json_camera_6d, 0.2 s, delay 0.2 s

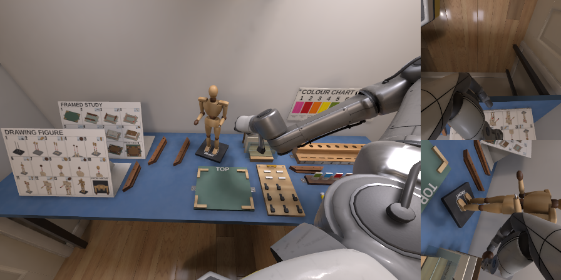R 173 -38 706, 43 14 89, -84 -28 46, 5, tips 16 37 134, 17 68 135, 7 48 68, -11 46 60. L -578 350 373, -59 -59 55, -18 -57 -80, 28, tips 14 -20 135, 16 -82 136, 7 -47 80, -11 -44 71. Base. Head -28 42. Camera 648, 0 -74 -67
{"right": {"position": [0.173, -0.038, 0.706], "rotation": [-0.312, 0.950, 0.006, -0.845, -0.280, 0.456], "gripper": 0.005, "thumb": [0.016, 0.037, 0.134], "index": [0.017, 0.068, 0.135], "middle": [0.007, 0.048, 0.068], "ring": [-0.011, 0.046, 0.060]}, "left": {"position": [-0.578, 0.350, 0.373], "rotation": [-0.786, 0.575, -0.228, -0.185, -0.570, -0.800], "gripper": 0.028, "thumb": [0.014, -0.020, 0.135], "index": [0.016, -0.082, 0.136], "middle": [0.007, -0.047, 0.080], "ring": [-0.011, -0.044, 0.071]}, "base": [0.000, 0.000, 0.000], "head": [-0.482, 0.734]}

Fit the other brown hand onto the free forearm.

{"right": {"position": [0.137, -0.020, 0.674], "rotation": [-0.251, 0.915, 0.316, -0.820, -0.375, 0.433], "gripper": 0.000, "thumb": [0.017, 0.049, 0.131], "index": [0.018, 0.057, 0.132], "middle": [0.007, 0.048, 0.068], "ring": [-0.011, 0.046, 0.060]}, "left": {"position": [-0.578, 0.350, 0.373], "rotation": [-0.785, 0.576, -0.228, -0.186, -0.570, -0.800], "gripper": 0.028, "thumb": [0.013, -0.021, 0.134], "index": [0.016, -0.081, 0.136], "middle": [0.007, -0.047, 0.080], "ring": [-0.011, -0.044, 0.071]}, "base": [0.000, 0.000, 0.000], "head": [-0.480, 0.734]}
